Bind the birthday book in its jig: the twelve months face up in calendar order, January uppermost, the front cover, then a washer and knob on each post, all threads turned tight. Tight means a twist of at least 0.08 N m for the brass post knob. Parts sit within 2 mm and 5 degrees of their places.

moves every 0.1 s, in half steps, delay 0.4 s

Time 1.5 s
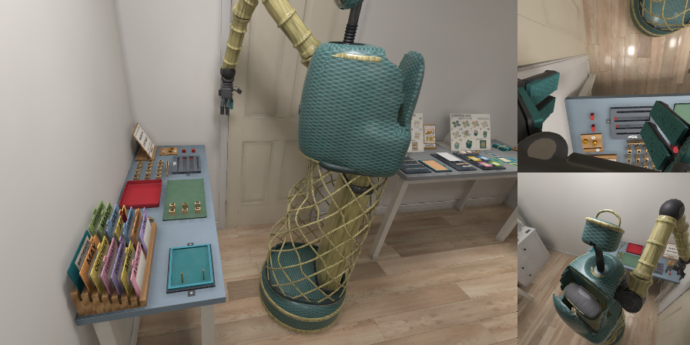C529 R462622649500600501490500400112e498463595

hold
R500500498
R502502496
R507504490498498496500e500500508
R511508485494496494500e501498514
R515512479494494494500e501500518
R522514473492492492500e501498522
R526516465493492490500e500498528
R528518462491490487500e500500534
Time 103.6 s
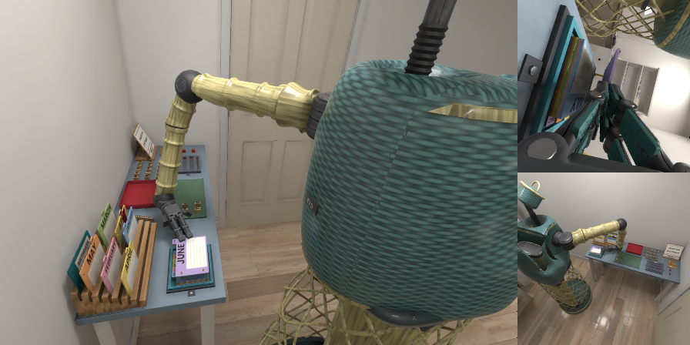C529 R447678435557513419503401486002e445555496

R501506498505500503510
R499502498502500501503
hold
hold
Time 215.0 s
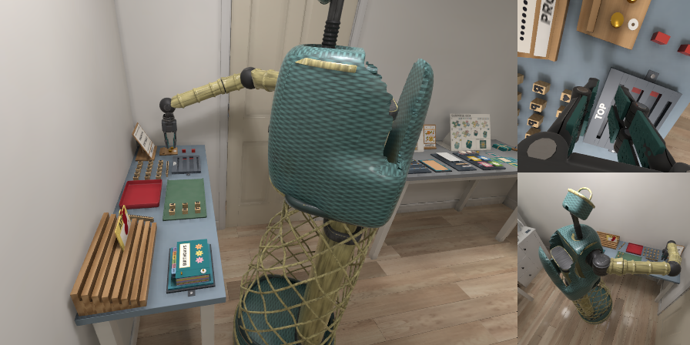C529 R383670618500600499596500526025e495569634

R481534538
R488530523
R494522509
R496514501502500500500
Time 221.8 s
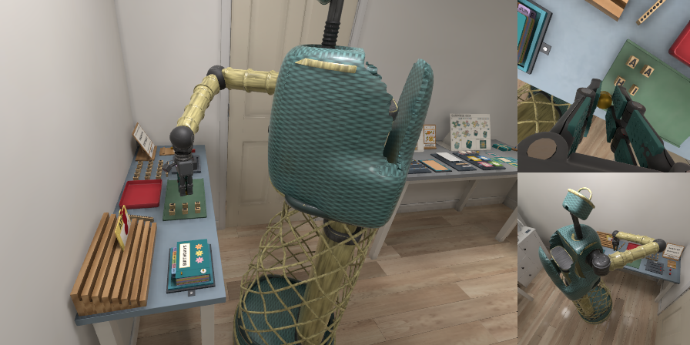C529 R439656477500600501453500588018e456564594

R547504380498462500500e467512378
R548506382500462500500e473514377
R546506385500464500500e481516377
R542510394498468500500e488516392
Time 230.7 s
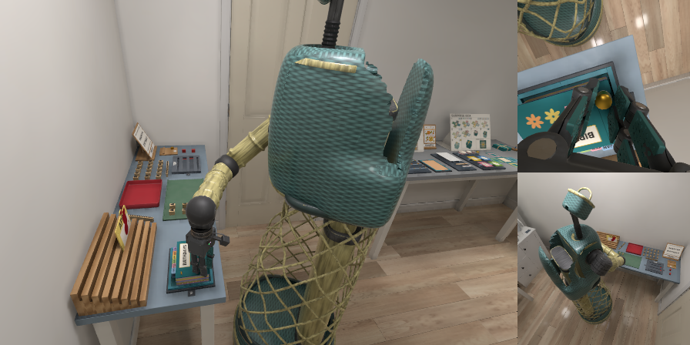C529 R470677402500600500474500403024e475645520

R500498500500390498500e453432501
R500498498500390500500e459434498
R500498498500390500500e462434495
R502500500500392498500e466436495
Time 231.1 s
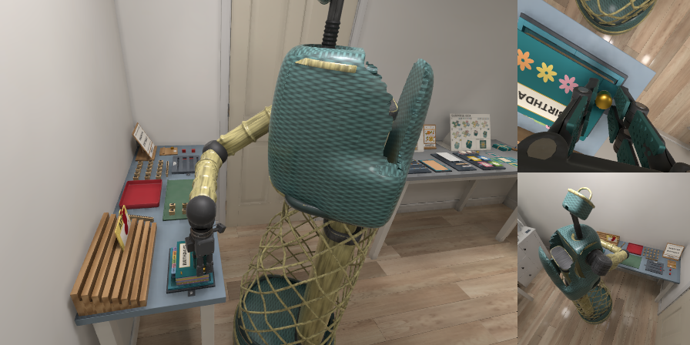C529 R470677402500600501554501416024e462630522

R500500500500392498500e470438494
R500498500500390498500e474440491
R500498500500392500500e476442491
R500500500498394500500e478444490
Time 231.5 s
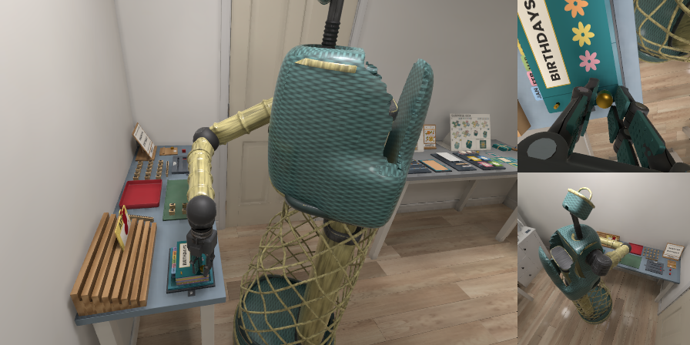C529 R470677402499600501599501484024e452615521

R500500500500396500500e482448489
R500498500500396500500e485452487
R502498500500396498500e485452489
R500498500500396498500e487452486
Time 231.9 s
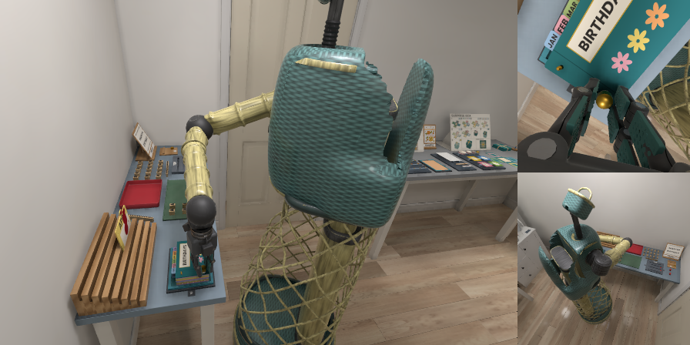C529 R470677402500600500579500562024e446602519

R500500500500396500500e489454484
R500500500500396500500e491458486
R500500500500398500500e492462489
R500498500500412500500e498490498
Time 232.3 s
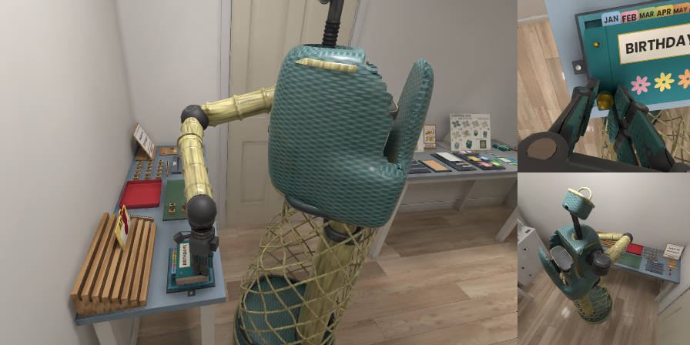C529 R470677402500600500511500599024e442591516

R500498500500432500476e504520507
R500500500500460500500
R500502500500484500500
hold
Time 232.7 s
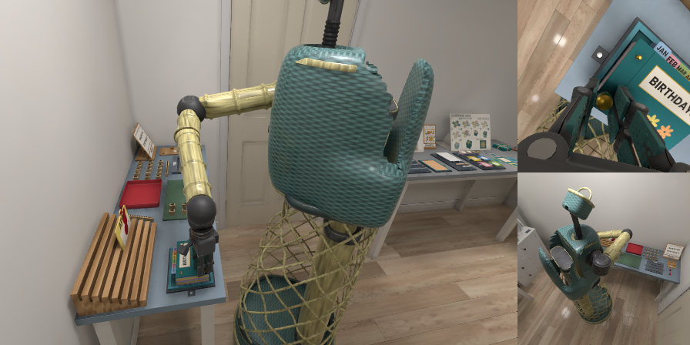C529 R470677402500600500437500578024e440581513

R500500500500502500500
R500500500500524500500e504516507
R500502500500554500500
R500502500500578500500e508536511
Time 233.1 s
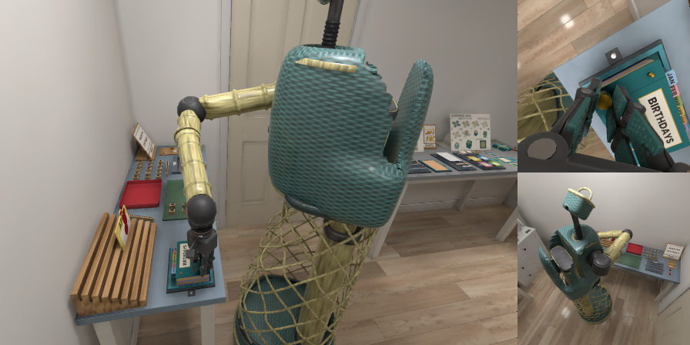C529 R470677402500600500415500553018e441583513

R500502500500594500500e511548516
R500502500500602500500e514552518
R500502500500604500500e515550515
R500502500500604500500e516550517
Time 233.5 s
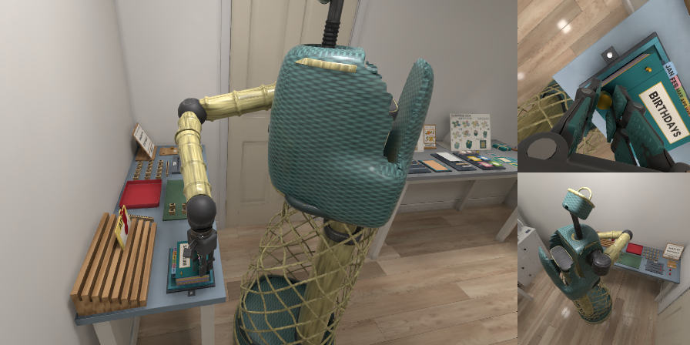C529 R470677402500600500427500568018e441585514

R500502500500606500500e519554514
R500502500500608500500e521558514
R500502500500608500500e525560511
R500502500500610500500e529562511
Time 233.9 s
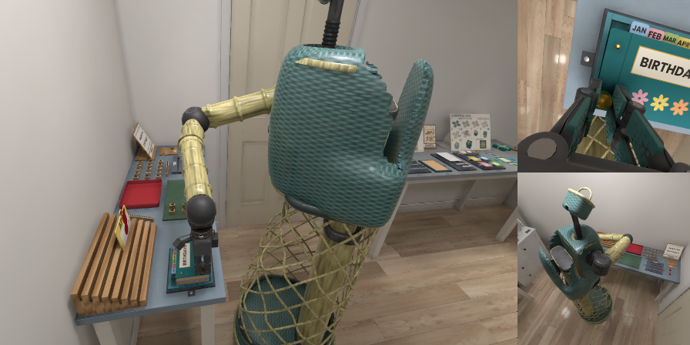C529 R470677402500600501492500600018e444595517

R500502498500610500500e531562510
R500502498500610500500e534564507
R500502500500610500500e538566505
R498502500500612500500e544570503
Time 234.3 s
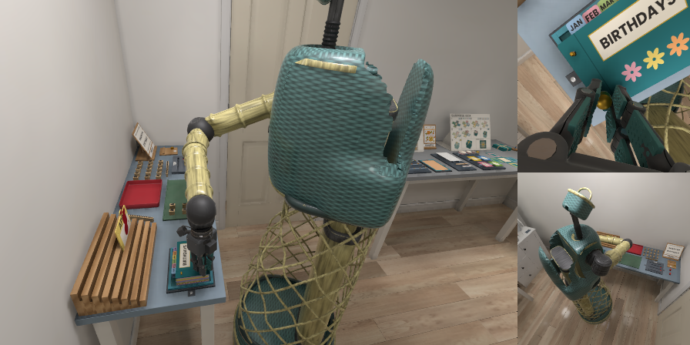C529 R470677402500600500567500574018e448608520

R498502500500614500500e549572500
R498502500500614500500e552572496
R498502500500614500500e556572493
R498502500500612500500e561572490
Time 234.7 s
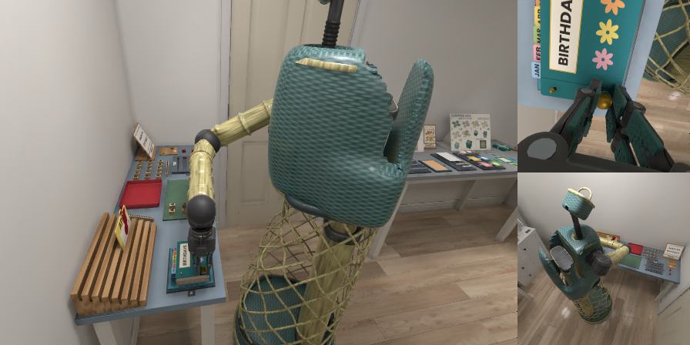C529 R470677402500600500600500500018e456621522

R498502500500614500500e566570485
R498502500500614500500e572570481
R498502500500614500500e577568478
R498504500500612500500e578564474
